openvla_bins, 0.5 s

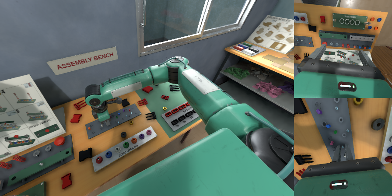R -217 130 618, 1 68 73, 47 65 -60, 15. L -502 151 245, 0 68 73, -91 31 -28, 110. Base. Camera 570, 0 -68 -74

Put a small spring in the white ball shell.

128 129 129 128 127 129 14 128 128 128 128 128 128 255 128 128 128
